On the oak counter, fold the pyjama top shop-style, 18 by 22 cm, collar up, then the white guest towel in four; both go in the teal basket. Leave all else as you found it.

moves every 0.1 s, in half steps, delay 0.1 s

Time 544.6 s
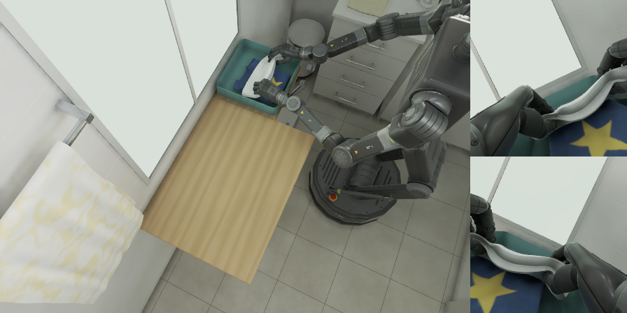C567 R529833513433574500430437534005t516542622i520563626m503562625r487556622l472557609e651791521 L512833479458574553570563466005t515468625i521448626m502448626r487452621l473451610e593806381

R516510492496500491500 L514510493496502491500
R514508493496500491500 L514510493495500489500
R513508491494500492500r501499500 L514506493496500491500
R513506494494500492500i500480493 L514506493496500491500
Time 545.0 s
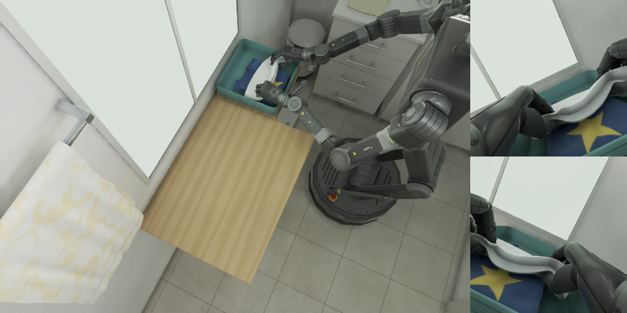C567 R532836511438579498426443536005t516542622i520563626m504561625r487556622l472557609e652789523 L515836478464579550574557463005t515468625i521448626m503448626r488452621l473451610e590805377

R511506495497500492500 L513508494496500491500
R511504495498500494500 L511504495496500493500
Ri500480492r500498499l500499500 L507502496
R503500498499500498500 L502500496499500498500
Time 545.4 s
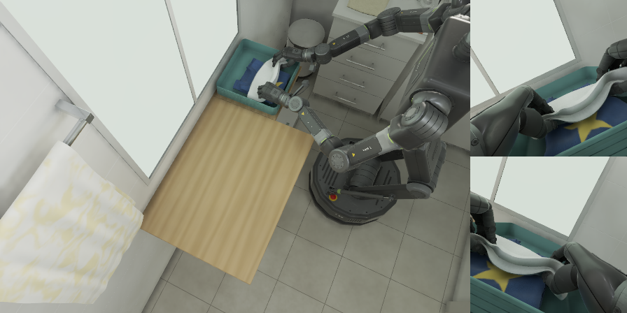C567 R534838510442581496424448538005t516541622i520562626m504561625r488556622l472557609e652788525 L518837477468582548576552462005t515468625i521448626m503448625r488452621l473451610e589804375

hold
L502498499
Rr500499500
R502496499t502523489i501481493l500501500 Lt504465485i498520491m502509496r501501499l499499500
R500494500t501511496i501488496m501495498r500502500l500503500 L500494500t502477492i499509496m502502498r500495500l498494500
R498492501t499495501i501498499m501500500r500506500l500507500 L498492501t501490497i500499498m501497499r500492501l500492500
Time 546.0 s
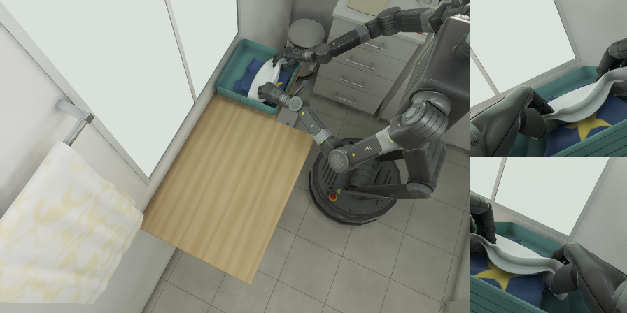C567 R534838510443582495423448538005t516541622i521562626m504561625r487556622l473557609e652787525 L518838476468582548577552462005t515468625i521448626m503448626r488451621l472451609e588804374

R498492501499500498500t498490502i500501500m500502500r500507499l500507500 L498492501t500501499i500492500m501490500r500488501l500484501
R498492501t498488502i500502500m500503500r500507500l500507500 L500494500t500496499i500496499m500496500r500494501l501494500
R500490500501500497500t498490501i500503500m500504500l500505500 L500492500501498497500t499502499i499493498m500493499r500492500l500492499
R502490499t499492500i500503499r500504500l500504500 L500490500t500500499r500496500l500497499
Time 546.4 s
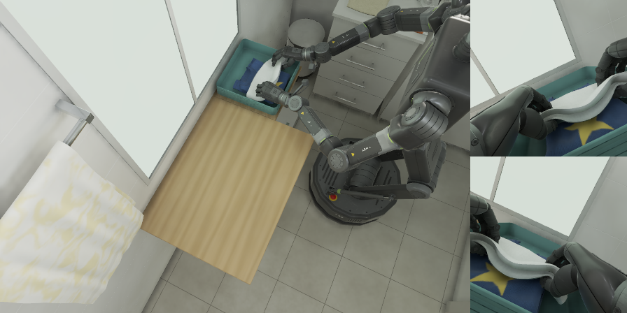C567 R534837511443582495423449538019t515530625i521564626m504564625r487564622l473566609e652786526 L517837477469582548577551462012t515467625i521440626m504440626r488440622l472438610e588804375

R502490499499500498500t500497500m500502500l500503500 L500490500499500498500t500506499i500492498m500492499r500493500l500493500
R502492499t501499500i500503500m500503500r500504500l500504500 L502492499t500504499i500496500m500497500r500497500l500496500
R502492499499500498500 L503492498499500498500t500506500i500496501m500496501r500495500l500495500
R503492498t500498500i500504501m500504500r500504500l500504500 L505492497t500505501i500497502m500496501r500495500l500495500
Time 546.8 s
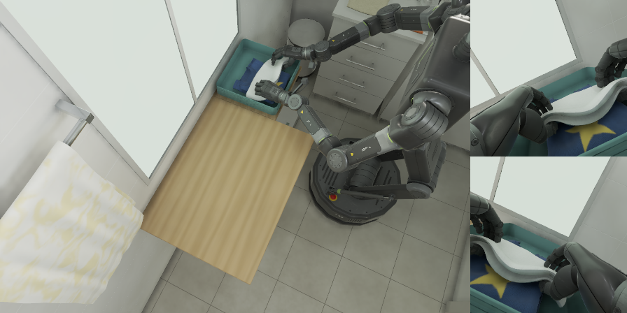C567 R534835511444583495422450538027t515525625i521567625m504567625r487568622l473570609e651785527 L517835477470583547578550462025t515472623i521432624m504433625r488434622l472432609e586803374

R505490497499500496500i500503500 L505492497499500498500t500504501
R508492497t500497500i500504500m500504500r500503500l500503500 L507492496498500497500t500504500i500497500m500496500r500496500l500496500
R508490494498500497500 L508490494499500496500m500498500
R508490494t500497500i500503500m500502500r500503500l500502500 L508490494t500503500i500497500m500498500r500498500l500497500
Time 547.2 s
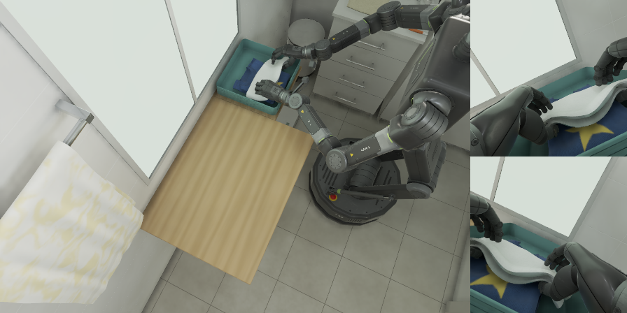C567 R535834510446584494421452539034t515522625i521571626m504572626r487572622l473574609e651783529 L518834476471584546579548462034t515478624i521429625m504428625r488428622l472426609e586802373

R508488494499500498500m500501500r500502500l500502500 L509488496499500498500
R511488495498500497500t500498500i500502500m500502500r500502500l500502500 L511488495498500497500t500502500i500498500m500498500r500498500l500498500
R513486494 L513486494498500497500
R513484494499500496500t500498500i500502500m500502500r500502500l500502500 L513484494498500497500t500502500i500498500m500498500r500498500l500498500
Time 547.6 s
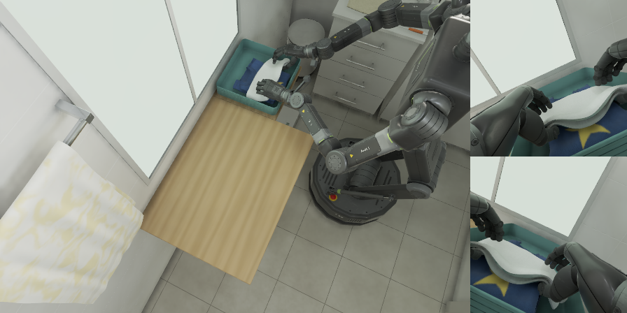C567 R537832509448585493420454539039t515520625i521574626m504574626r487574622l473576609e652782530 L520832475473585545580546461039t515480624i521426625m504426625r488426622l472424609e585802372

R514484493i500501500 L514484493
R514480493499500498500i500501500 L513482491499500498500r500499500
R513480491 L514480493
R513476491t500499500i500501500m500501500r500501500l500501500e504486514 L514476493t501501500i500499500m500499500r500499500l500499500e493494486
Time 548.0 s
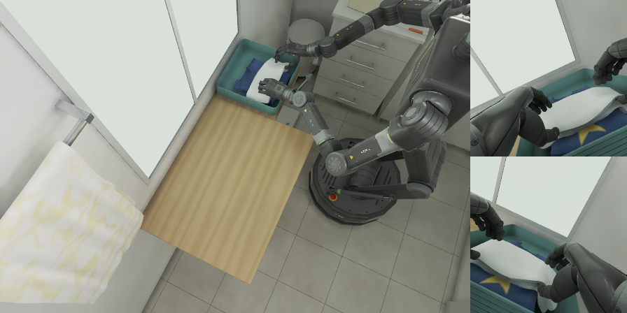C567 R539829508450586492419456540042t515518625i521575626m504575626r487576622l473578609e653780533 L523829474474586545581544461042t514482624i521425626m504425625r488424622l472422609e584801370

R514472493501500502500 L515474490501500502500
R516468492502500503500 L513468487502500503500t500501500r500499500
R515466490503500505500 L513466487503500505500t500501500
R515464490502500506500t501499500i500501500m500501500r500501500l499501500 L514464486503500505500t500501500i500499500m500499500r500499500l500499500
